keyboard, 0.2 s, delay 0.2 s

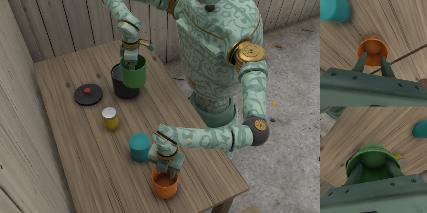R -111 878 952, 0 100 -1, -3 -1 -100, 67. L 19 968 525, 0 100 0, 92 0 -39, 39. Base. Camera 1090, 0 76 65, 100 0 0

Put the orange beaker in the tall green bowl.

R> a16 f4 w26 z2
